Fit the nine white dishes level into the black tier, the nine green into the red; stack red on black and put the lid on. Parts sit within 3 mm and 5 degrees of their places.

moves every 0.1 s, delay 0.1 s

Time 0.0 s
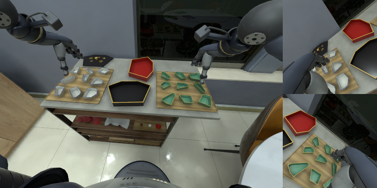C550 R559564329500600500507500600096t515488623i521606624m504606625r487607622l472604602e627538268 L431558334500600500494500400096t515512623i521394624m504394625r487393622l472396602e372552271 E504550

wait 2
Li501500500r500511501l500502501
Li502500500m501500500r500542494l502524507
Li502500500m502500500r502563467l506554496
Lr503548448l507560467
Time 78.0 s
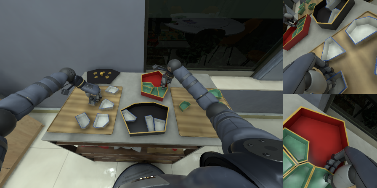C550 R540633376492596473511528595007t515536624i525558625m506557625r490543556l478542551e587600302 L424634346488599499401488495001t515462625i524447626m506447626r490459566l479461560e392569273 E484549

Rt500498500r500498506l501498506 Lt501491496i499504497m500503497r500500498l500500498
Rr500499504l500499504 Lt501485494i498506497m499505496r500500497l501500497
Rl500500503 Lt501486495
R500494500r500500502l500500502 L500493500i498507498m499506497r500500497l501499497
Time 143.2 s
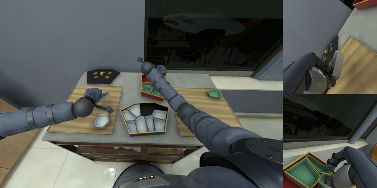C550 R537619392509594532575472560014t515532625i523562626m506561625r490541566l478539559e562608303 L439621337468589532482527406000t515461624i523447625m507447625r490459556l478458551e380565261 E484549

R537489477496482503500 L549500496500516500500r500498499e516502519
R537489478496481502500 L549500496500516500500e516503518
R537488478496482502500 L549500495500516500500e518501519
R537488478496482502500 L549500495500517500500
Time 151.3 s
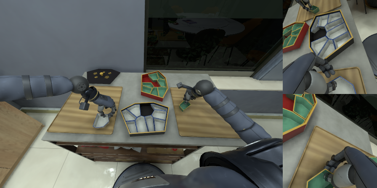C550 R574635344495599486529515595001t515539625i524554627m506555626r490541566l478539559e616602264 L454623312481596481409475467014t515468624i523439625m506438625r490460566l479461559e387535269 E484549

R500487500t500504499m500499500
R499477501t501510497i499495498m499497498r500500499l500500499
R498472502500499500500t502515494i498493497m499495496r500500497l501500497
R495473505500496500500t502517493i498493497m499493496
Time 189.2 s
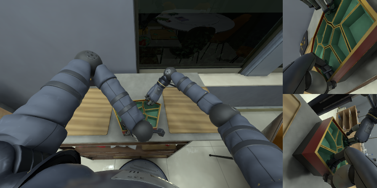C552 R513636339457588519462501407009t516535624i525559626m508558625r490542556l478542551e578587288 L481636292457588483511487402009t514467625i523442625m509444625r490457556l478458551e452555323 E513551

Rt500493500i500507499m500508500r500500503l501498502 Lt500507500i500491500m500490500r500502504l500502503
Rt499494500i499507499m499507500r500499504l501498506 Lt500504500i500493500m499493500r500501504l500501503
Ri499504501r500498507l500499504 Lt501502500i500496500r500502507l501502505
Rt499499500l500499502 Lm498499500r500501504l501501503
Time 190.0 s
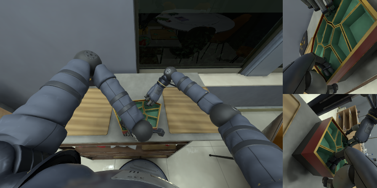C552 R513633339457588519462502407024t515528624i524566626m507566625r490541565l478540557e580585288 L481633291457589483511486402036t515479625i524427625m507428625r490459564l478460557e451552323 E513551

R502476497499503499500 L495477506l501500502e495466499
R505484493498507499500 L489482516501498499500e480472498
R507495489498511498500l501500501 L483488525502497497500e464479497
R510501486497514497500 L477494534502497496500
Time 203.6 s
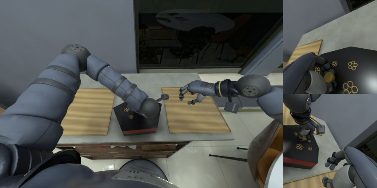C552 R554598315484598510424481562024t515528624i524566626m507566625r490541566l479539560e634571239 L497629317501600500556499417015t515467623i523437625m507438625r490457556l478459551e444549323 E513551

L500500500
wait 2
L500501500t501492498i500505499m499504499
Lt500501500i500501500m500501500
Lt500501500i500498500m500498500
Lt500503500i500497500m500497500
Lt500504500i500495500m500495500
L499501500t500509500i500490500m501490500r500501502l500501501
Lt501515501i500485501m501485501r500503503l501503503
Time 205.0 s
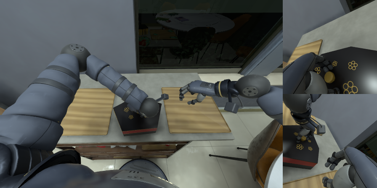C552 R554598315484598510424481562024t515528624i524566626m507566625r490541566l479539560e634571239 L497629317501600500556500417052t515487624i523419625m507420625r490460562l479461556e444549324 E513551

L500490500t500505500i500486499m500487500e498491500
L499482500i500496500m500496500r500500502l500500502e493487500
L496477501i500505501m500503501r500500502l500500502e490484499
L491478505i500507501m500505501r500500502e484484498
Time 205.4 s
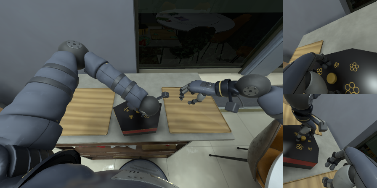C552 R554598315484598510424481562024t515528624i524566626m507566625r490541566l479539560e634571239 L496623317501600500555499417067t515491624i523409625m506410625r490460564l478461558e442543323 E513551

L483483510e474485497
L476485514m500502500e467486494
L470484517e459486491
L467483518e457486487
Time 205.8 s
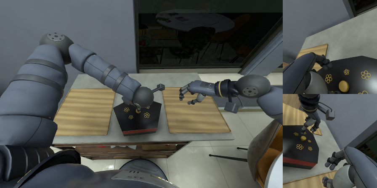C552 R554598315484598510424481562024t515528624i524566626m507566625r490541566l479539560e634571239 L488616322501600500556499417063t515492624i523414625m506414625r490460565l478461559e428537320 E513551

L467482519e457486484
L470484517500500500500
L475487514
L483491509
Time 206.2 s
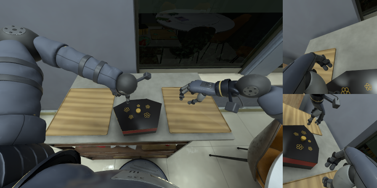C552 R554598315484598510424481562024t515528624i524566626m507566625r490541566l479539560e634571239 L474608329501600500555499417063t515492624i523414625m506414625r490460565l478461559e411533313 E513551

L493496504
hold
hold
hold
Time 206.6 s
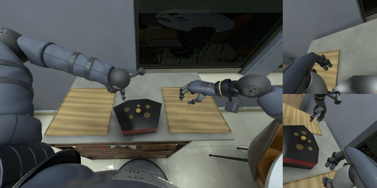C552 R554598315484598510424481562024t515528624i524566626m507566625r490541566l479539560e634571239 L471606331501600500555499417063t515492624i523414625m506414625r490460565l478461559e409533312 E513551

hold
hold
hold
hold
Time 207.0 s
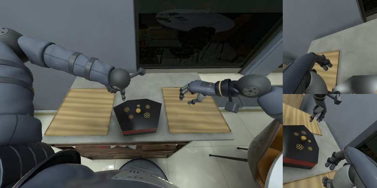C552 R554598315484598510424481562024t515528624i524566626m507566625r490541566l479539560e634571239 L471607331501600500556499417063t515492624i523414625m506414625r490460565l478461559e409533312 E513551

hold
hold
hold
hold
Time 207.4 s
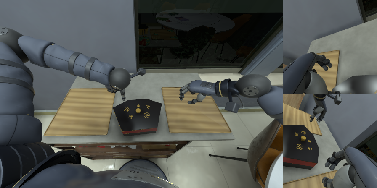C552 R554598315484598510424481562024t515528624i524566626m507566625r490541566l479539560e634571239 L471607331501600500556499417063t515492624i523414625m506414625r490460565l478461559e409533312 E513551

hold
hold
hold
hold
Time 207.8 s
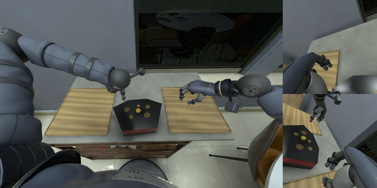C552 R554598315484598510424481562024t515528624i524566626m507566625r490541566l479539560e634571239 L471607331501600500556499417063t515492624i523414625m506414625r490460565l478461559e409533312 E513551

done
